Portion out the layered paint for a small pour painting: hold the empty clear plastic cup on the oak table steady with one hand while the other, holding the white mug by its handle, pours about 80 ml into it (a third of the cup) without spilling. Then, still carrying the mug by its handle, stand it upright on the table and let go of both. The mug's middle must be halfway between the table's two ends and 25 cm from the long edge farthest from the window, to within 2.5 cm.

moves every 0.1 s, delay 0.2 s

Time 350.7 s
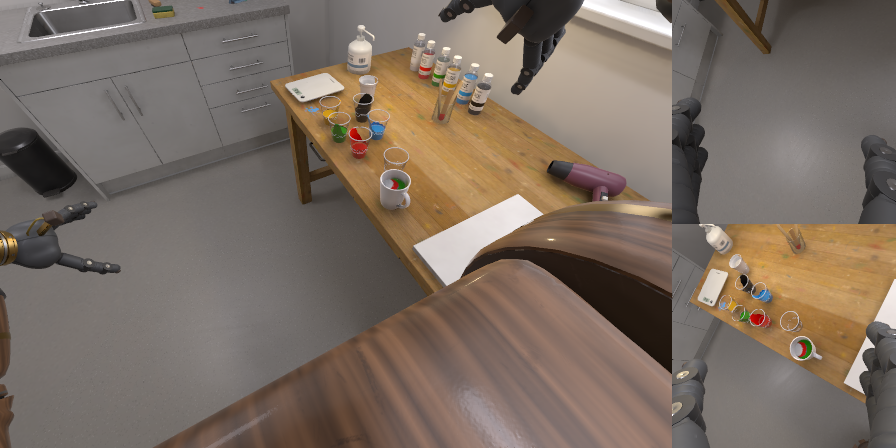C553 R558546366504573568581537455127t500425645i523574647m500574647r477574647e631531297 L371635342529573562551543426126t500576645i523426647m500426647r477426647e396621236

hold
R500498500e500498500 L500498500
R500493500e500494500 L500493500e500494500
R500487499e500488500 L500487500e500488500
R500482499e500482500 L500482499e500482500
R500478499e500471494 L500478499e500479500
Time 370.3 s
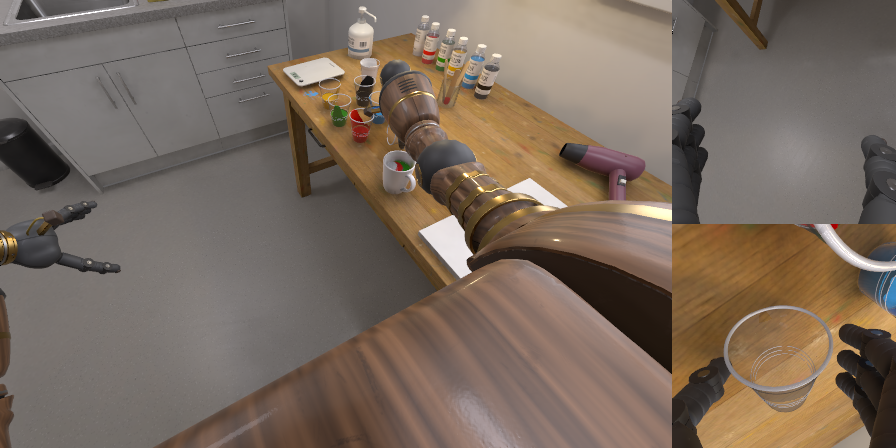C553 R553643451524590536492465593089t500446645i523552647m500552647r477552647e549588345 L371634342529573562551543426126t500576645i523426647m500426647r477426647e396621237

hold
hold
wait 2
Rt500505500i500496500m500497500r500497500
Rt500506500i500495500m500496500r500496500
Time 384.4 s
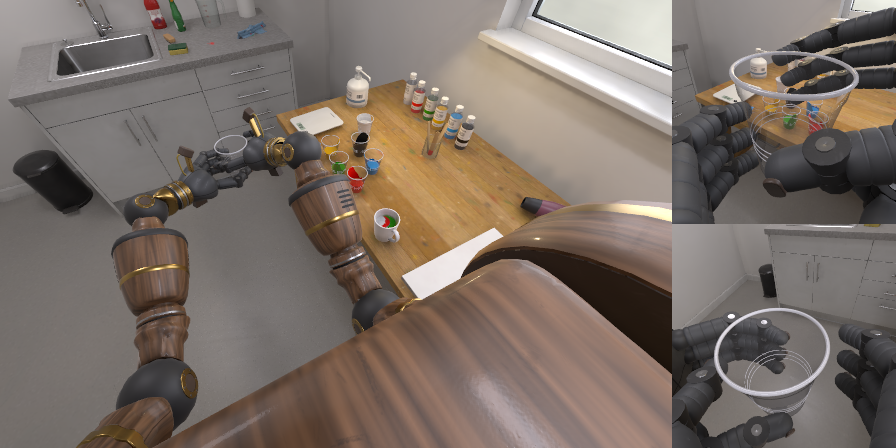C553 R442619394425543551557503582090t500445645i523553647m500553647r477553647e521630295 L438627392553521582584500446052t500539645i523465646m500469646r477473646e439622265

hold
R502499499
R504497497
R508495494
R513492490
R517490488
R518490488 Lt500494499i500503500m500504500r500503500
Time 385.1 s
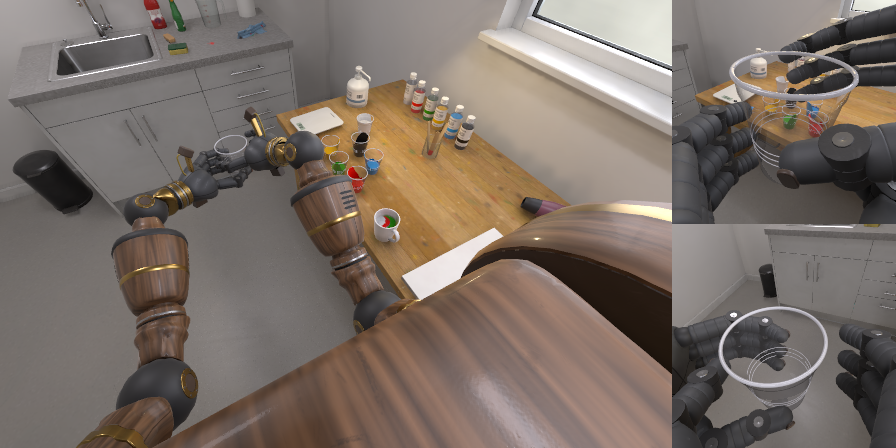C553 R443618393425543551557503582090t500445645i523553647m500553647r477553647e522631295 L438627392553521582584500446052t500539645i523465646m500469646r477473646e439622265

R515492490
R510493493
R505496496
R502499499
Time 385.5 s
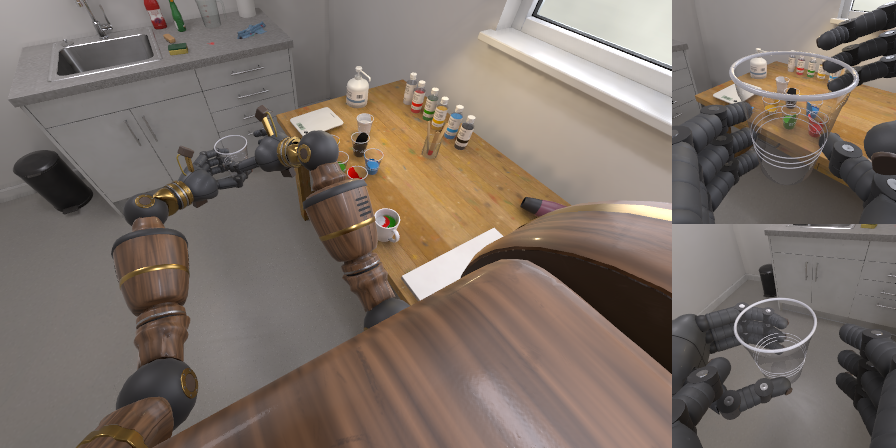C553 R451614388425543551557503582090t500445645i523553647m500553647r477553647e526633293 L438627392553521582584500446052t500539645i523466646m500469647r477473646e438622265

hold
hold
hold
R504502498t500509500i500492500m500492500r500492500
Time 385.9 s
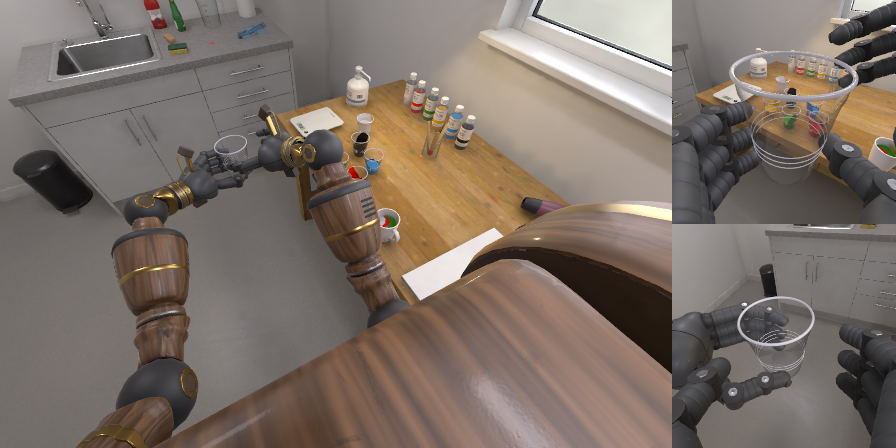C553 R452613387425543550557503582090t500445645i523553647m500553647r477553647e528634292 L438627392553521582584500446052t500538645i523466646m500469647r477473647e439622265

R509506496501501501500t500512500i500489500m500488500r500488500
R515512493502501503500i500489500m500488500r500488500
R521518491502501503500t500508499i500488500m500488500r500488500
R528523488503502504500i500488500m500488500r500488500
R533528485504503505500t500504500i500488500m500488500r500488500
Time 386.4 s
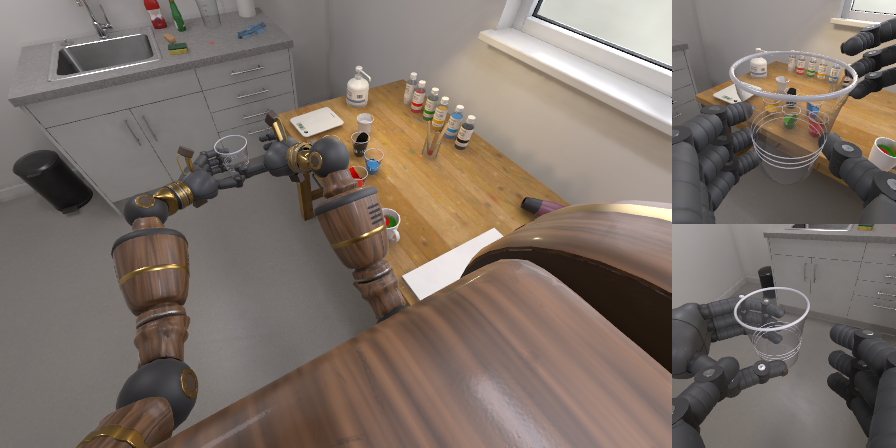C553 R456616385425541552558503582072t500454645i523544647m500543647r477543647e533636289 L438627392553521582584500446052t500538645i523466646m500469647r477473647e439622265

R536531484504504505500t500506500i500488500m500488500r500488500
R538532484504505505500t500511500i500488500m500488500r500488500
R538533484504506504500t500512500i500487500m500488500r500488500
R538533484504506504500t500512500i500494500m500495500r500495500
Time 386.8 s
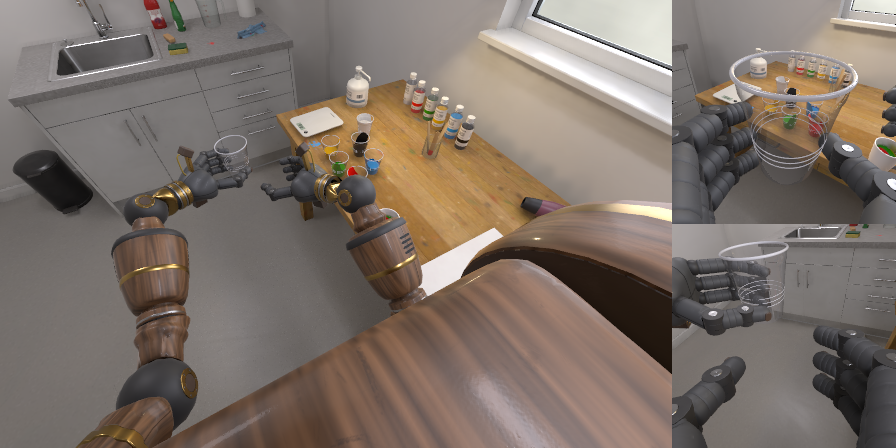C553 R470628379425533557561503579054t500459645i523531647m500530647r477530647e552641277 L438627392553521582584500446052t500538645i523466646m500469647r477473647e438622265

R538533485503507504500t500512500i500494500m500495500r500495500
R538533485503508503500i500499500m500499500r500499500
R538533486504509503500t500506498i500494499m500494499r500494499
R538533488504510502500t500503500i500498500m500498500r500498500
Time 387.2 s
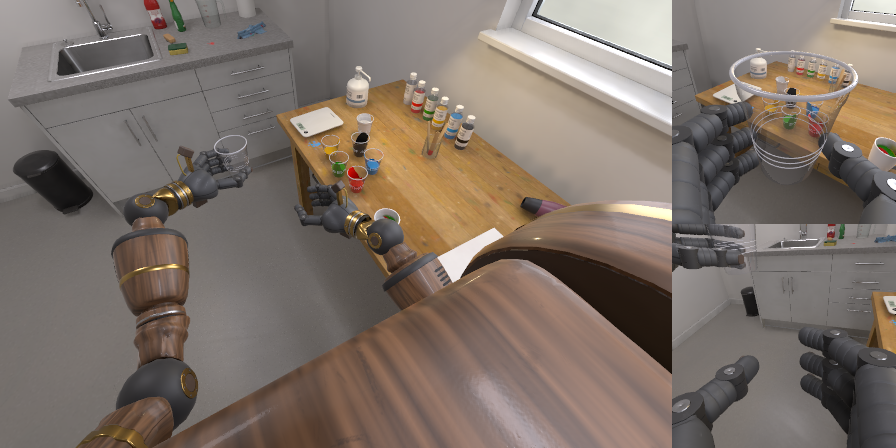C553 R487643373429525566568503573032t500471645i523521647m500521647r477521647e573640262 L438627392553521582584500446052t500538645i523466646m500469647r477473647e438622265

R539534490503511502500t500505499i500497499m500497499r500497499
R537532493502512501500t500513496i500494498m500494498r500494498
R525522497501510500500t500501500i500500499m500499500r500500499
R511511500501506500500t500506498i500497499m500497499r500497499
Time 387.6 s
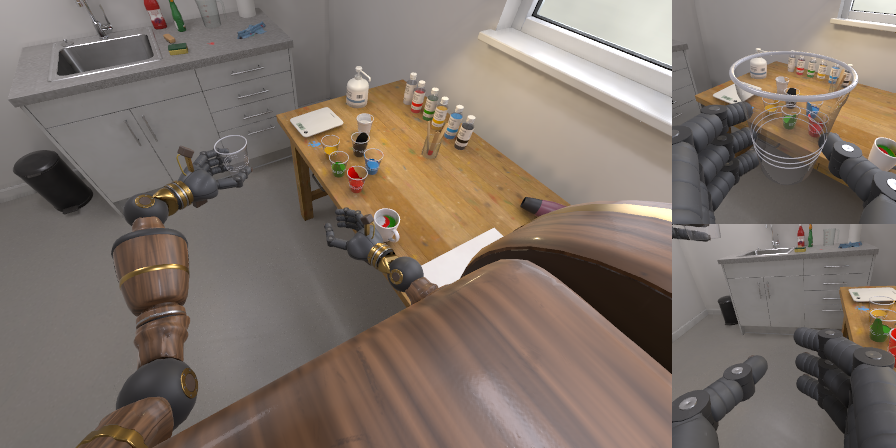C553 R504658367438519576578502563023t500477645i523517647m500517646r477517646e585635250 L438627392553521582584500446052t500538645i523466646m500469647r477473647e438622265

R505507500500503501500t500497502i500504501m500504501r500504501
R504506500500502501500
R506506500501503500500
R507507500501503500500
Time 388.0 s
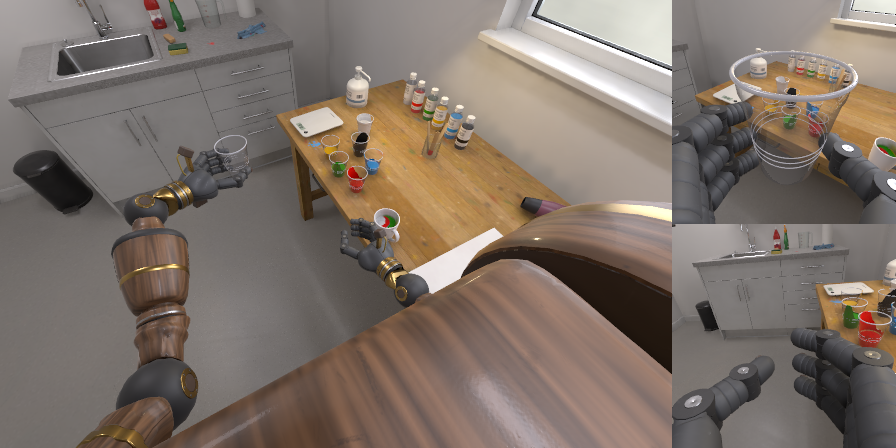C553 R512664367446518583584502554014t500483643i523515645m500515645r477515645e586634247 L438627392553521582584500446052t500538645i523466646m500469647r477473647e439622265

R506506500500503500500
R506505501499503500500
R506505501499504499500
R506505500499504499500e497500497 Le500500500
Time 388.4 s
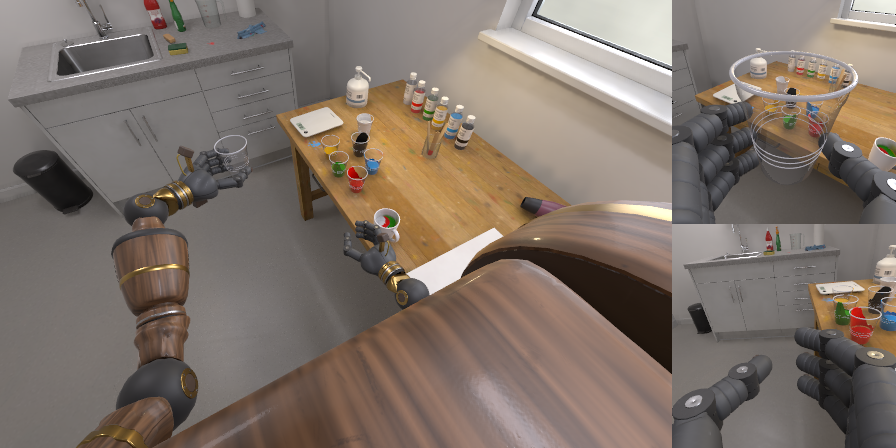C553 R515667367450517585586501551020t500481645i523518646m500518646r477518646e585634246 L438627392553521582584500446052t500538645i523466646m500469647r477473647e438622265

R506504500500504500500
R513509501499508500500
R521516503499513499500
R523521504498517498500
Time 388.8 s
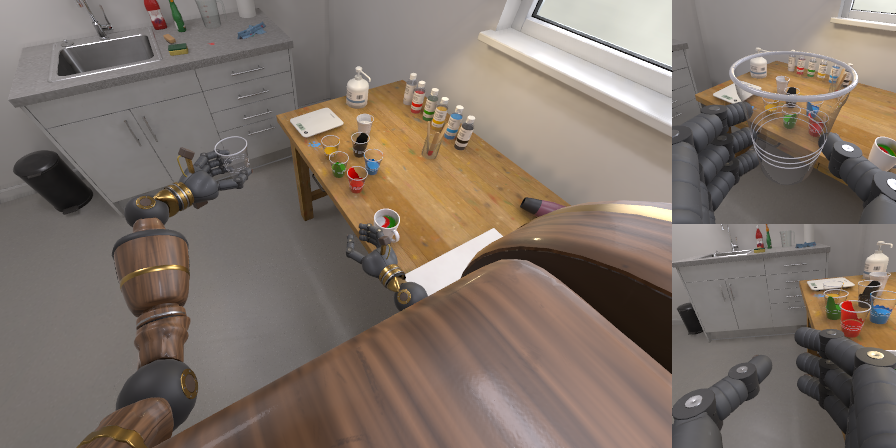C553 R518670367454518587589501546020t500481645i523518646m500518646r477518646e585634245 L438627392553521582584500446052t500538645i523466646m500469647r477473647e439622265

R521519504497518499500
R518518503497518499500
R516516504497518499500
R515514504496517499500
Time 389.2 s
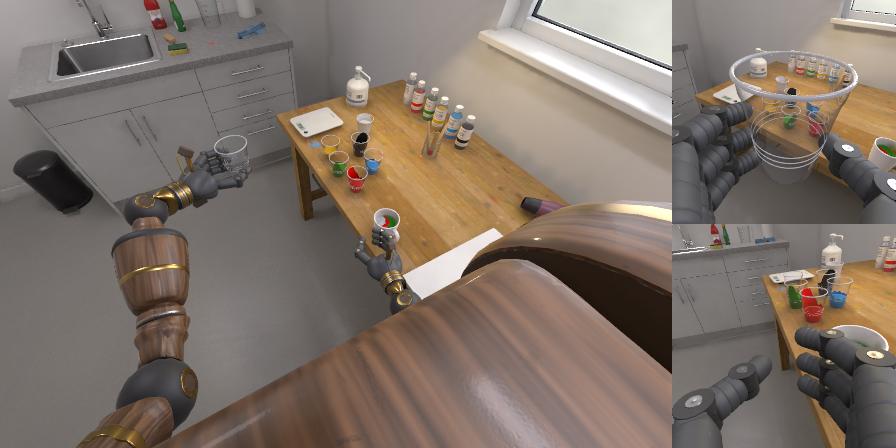C553 R527678369476521595597501524020t500481645i523518646m500518646r477518646e579635243 L438627392553521582584500446052t500538645i523466646m500469647r477473647e438622265

R515512504495517499500
R513511504495518500500
R511509504495518500500
R510508504494517501500
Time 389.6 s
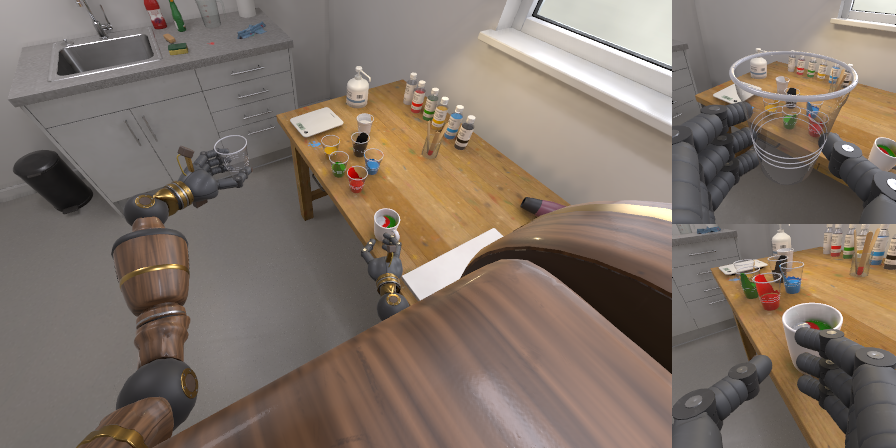C553 R535684371502527596600500498020t500481645i523518646m500518646r477518646e571638243 L438627392553521582584500446052t500538645i523466646m500469647r477473647e439622265

R509507504494517501500
R509505505495517501500
R508505504495516502500
R506504503495514502500
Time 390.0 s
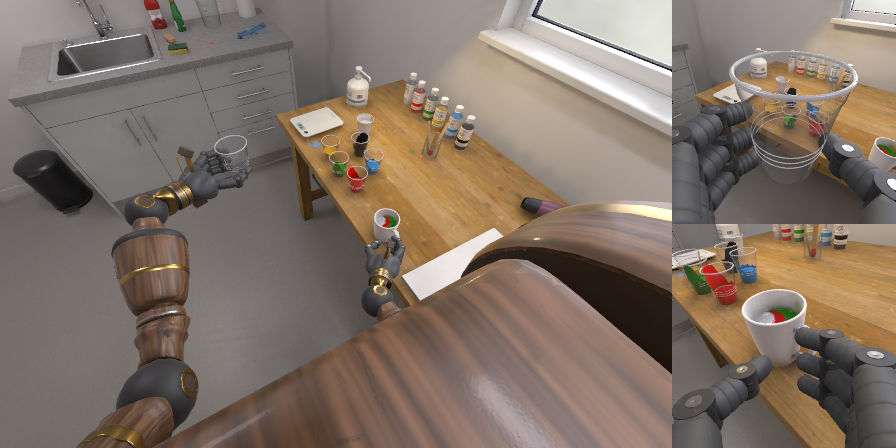C553 R540688373527535590596500472020t500481645i523518646m500518646r477518646e562640248 L438627392553521582584500446052t500538645i523466646m500469647r477473647e439622265

R504502503496511502500
R503501502497508501500
R502500501498506501500
R502500501
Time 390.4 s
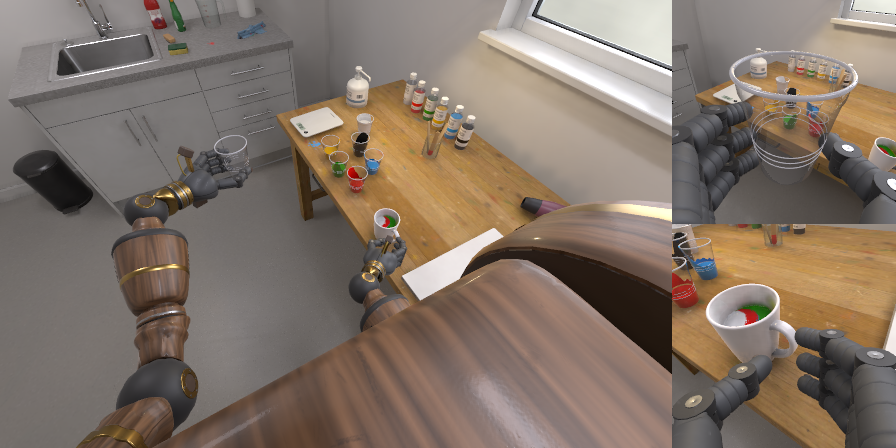C553 R544691374543542580588500452020t500481645i523518646m500518646r477518646e556642254 L438627392553521582584500446052t500538645i523466646m500469647r477473647e439622265

hold
hold
hold
R501502502498501501500
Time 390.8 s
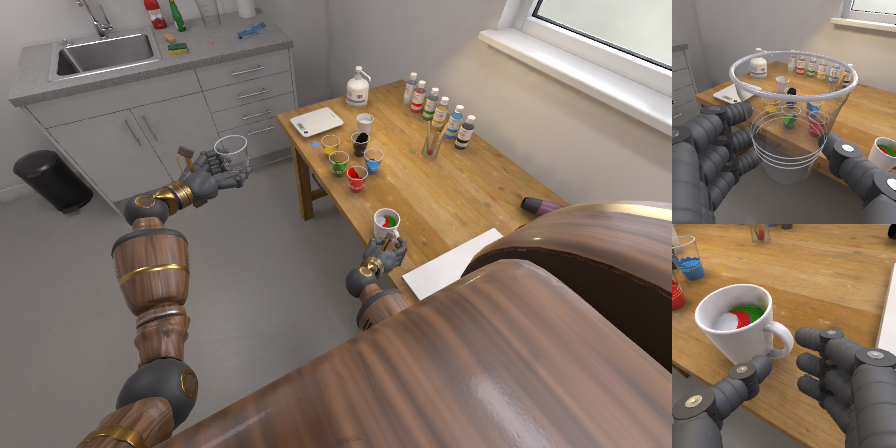C553 R544691374547544577585500448020t500481645i523518646m500518646r477518646e555642256 L438627392553521582584500446052t500538645i523466646m500469647r477473647e438622265

R504505505497501502500
R507508509495502503500
R510510512494502503500
R512509513495502503500
R513508511496502503500
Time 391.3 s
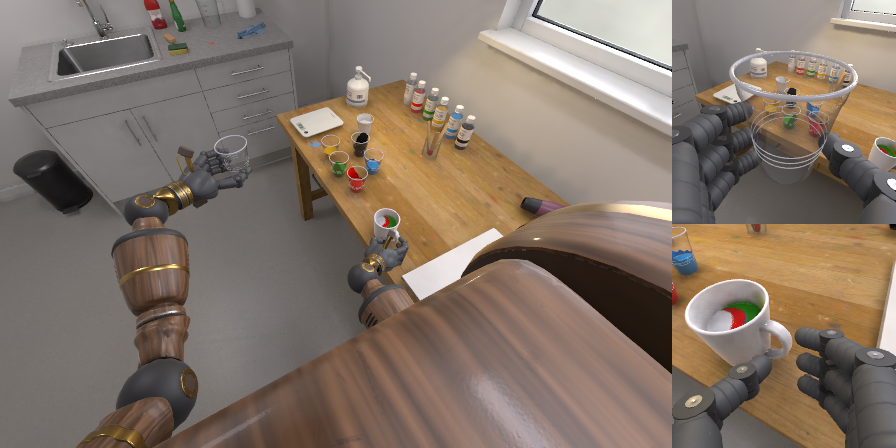C553 R546693377547548574584500446020t500481645i523518646m500518646r477518646e556642260 L438627392553521582584500446052t500538645i523466646m500469647r477473647e439622265

R512504508
R510501506
R508501504
R505500503
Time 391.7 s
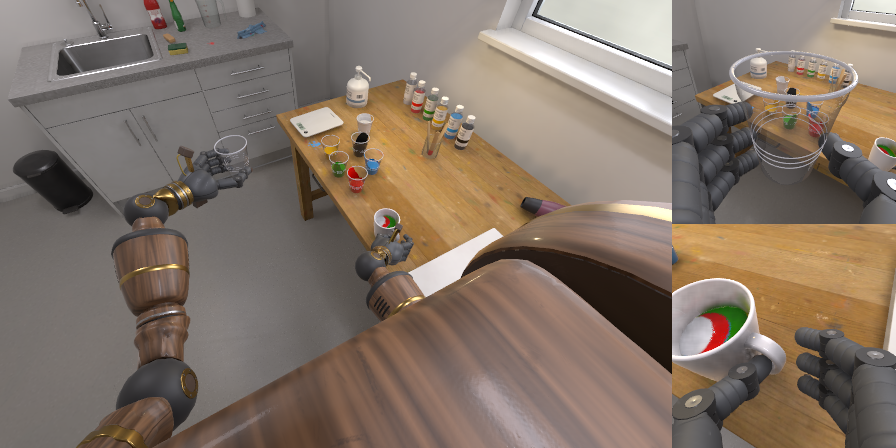C553 R551697381547554569583500444020t500481645i523518646m500518646r477518646e560642267 L438627392553521582584500446052t500538645i523466646m500469647r477473647e439622264

R502500501
R501500500
hold
hold
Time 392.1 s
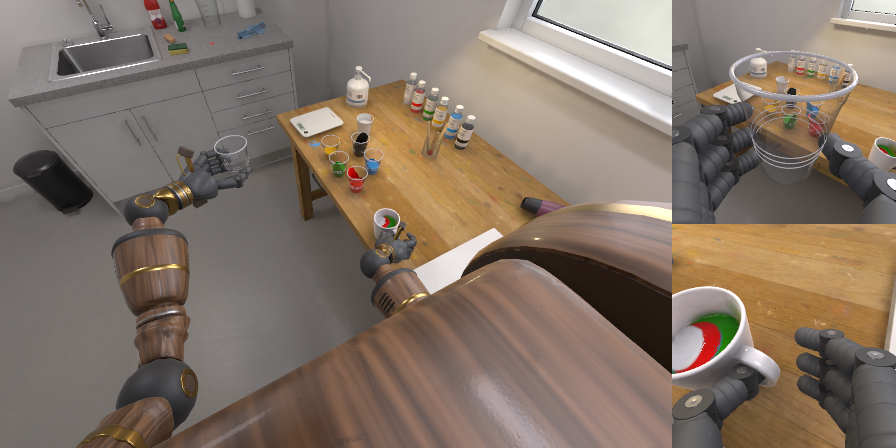C553 R554697383547554569583500444020t500481645i523518646m500518646r477518646e562641268 L438627392553521582584500446052t500538645i523466646m500469647r477473647e438622265

Rt500504500i500497500m500497500r500497500
R499500500i500496500m500496500r500496500
R498500501t500502500i500496500
R498499501t500499500i500496500m500496500r500496500
R497499501i500496500m500496500r500496500
R497499502i500496500m500496500r500496500
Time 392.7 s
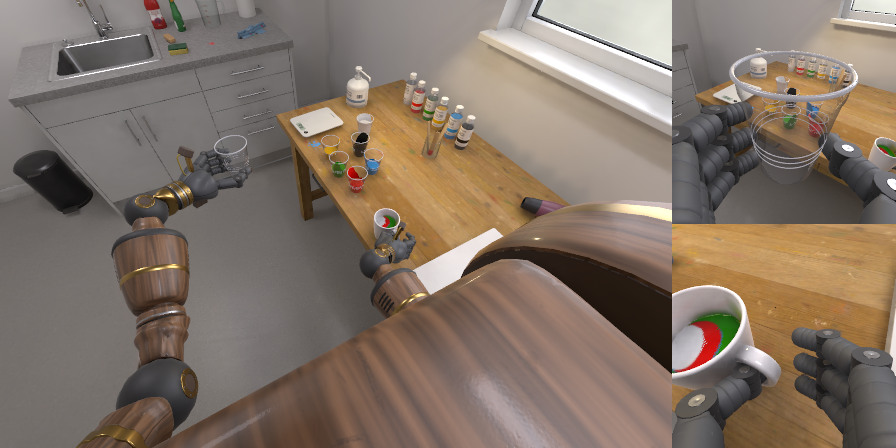C553 R554697383547554569583500444015t500483645i523515646m500515646r477515646e562641268 L438627392553521582584500446052t500538645i523466646m500469647r477473647e439622265

R498499502i500496500m500496500r500496500
Ri500496500m500496500r500496500
R499500500i500496500m500496500r500496500
Ri500495500m500496500r500496500
